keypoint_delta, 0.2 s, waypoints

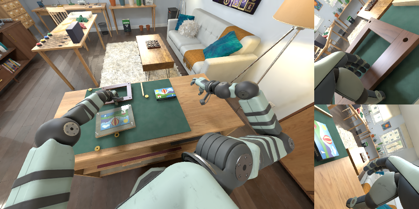R 235 442 462, 6 91 41, -47 -34 82, 63, tips 13 1 104, 20 77 106, 6 77 106, -8 34 55. L -286 575 482, 4 100 9, 21 8 -98, 54, tips 13 -6 104, 18 -73 105, 4 -73 105, -11 -73 102. Base. Head -34 52. Camera 600, 0 79 61, 100 0 0

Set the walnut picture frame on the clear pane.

R500500500498499504502502496t500500500i500500500m500500500r500500500 L500500500497499512502500488t500491500i500507500m500507500r500507500 B500500500
